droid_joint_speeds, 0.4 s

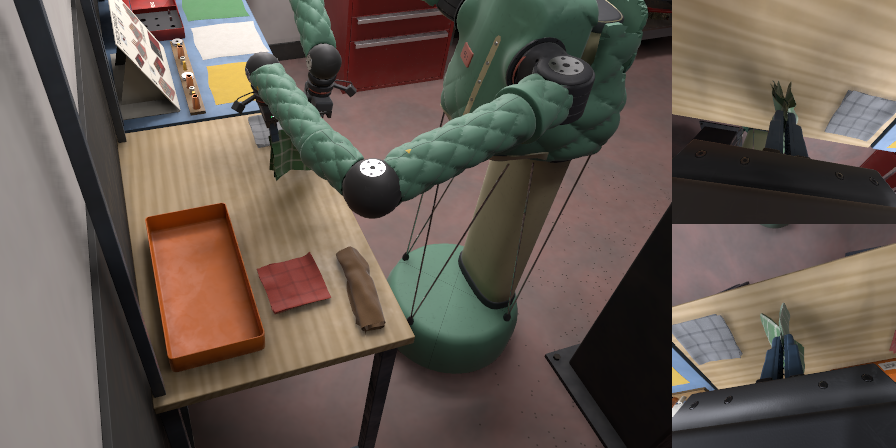R joints 114 36 -123 132 -95 64 -87, 570 -87 1020, 11 0 -99, 0 100 0, 4. L joints 86 21 -90 103 91 -90 -98, 681 -87 1017, -11 0 -99, 0 -100 0, 4. Torso joints 733. Base. Camera 966 1176 2011, -25 -65 -72, -95 31 5

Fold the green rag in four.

[-0.01, 0.00, 0.01, -0.02, 0.09, 0.01, -0.06, 1.00, 0.01, 0.00, -0.02, 0.03, -0.07, 0.01, 0.03, 1.00, 0.000, 0.000, 0.000, 0.000]
